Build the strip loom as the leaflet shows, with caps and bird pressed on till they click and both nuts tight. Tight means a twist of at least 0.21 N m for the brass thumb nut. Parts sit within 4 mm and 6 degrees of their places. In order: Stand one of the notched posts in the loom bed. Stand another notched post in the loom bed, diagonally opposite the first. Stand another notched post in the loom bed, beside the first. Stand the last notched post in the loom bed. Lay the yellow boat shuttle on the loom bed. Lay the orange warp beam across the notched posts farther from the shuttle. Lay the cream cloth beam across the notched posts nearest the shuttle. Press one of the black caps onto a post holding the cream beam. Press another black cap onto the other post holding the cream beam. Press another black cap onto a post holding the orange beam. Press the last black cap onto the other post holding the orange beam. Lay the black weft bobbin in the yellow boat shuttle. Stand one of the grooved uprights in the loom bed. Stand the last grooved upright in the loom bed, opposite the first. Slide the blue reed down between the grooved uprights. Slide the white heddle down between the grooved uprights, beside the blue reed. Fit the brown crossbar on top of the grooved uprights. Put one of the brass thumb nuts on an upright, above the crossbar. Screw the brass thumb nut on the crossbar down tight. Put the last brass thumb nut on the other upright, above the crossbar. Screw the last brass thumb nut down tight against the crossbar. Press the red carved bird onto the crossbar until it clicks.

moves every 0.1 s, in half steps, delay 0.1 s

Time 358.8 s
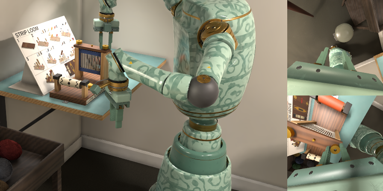C524 R464636690500600500599500514029e499549746 L486657548499600501459499591043e548606510

R504500498500612500500e500494494
R503500500500610500500e499500499
R503500500499596499510e499506501
R501500499500524497508
R501500499500440497500e493530519
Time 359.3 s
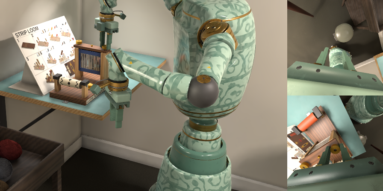C524 R464636690500600500572500431039e499549746 L486657548499600501459499591043e548606510

R500498500500398500500
R500498503500390500500
R501500501500388500500e495534517
R500500500500386500500
R500500500500388500500e495534514
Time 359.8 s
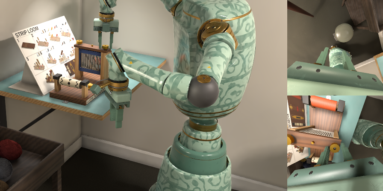C524 R464636690500600500599500515037e497557750 L486657548499600501459499591043e548606510

R500498500500390500500
R500498500500390500500
R500498500500390500500
R503500500500388500500
R503500500500390500500
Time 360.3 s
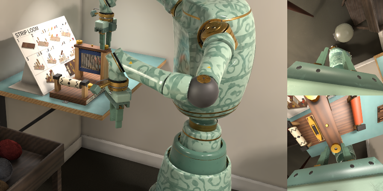C524 R464636690501600500539500592037e496564753 L486657548499600501459499591043e548606510

R500500500499390501500e501500501
R500500500500388500500
R500498500500388500500e500500500
R501500501500388500500e501494499
R501500501500390500500
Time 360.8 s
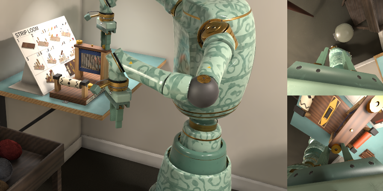C524 R464636690501600500443501582037e496565753 L486657548499600501459499591043e548606510

R501498499500404500487
R500500500500478500500
R500500500499560501500
R503500500499602501500e506480497
R503500500500612500500
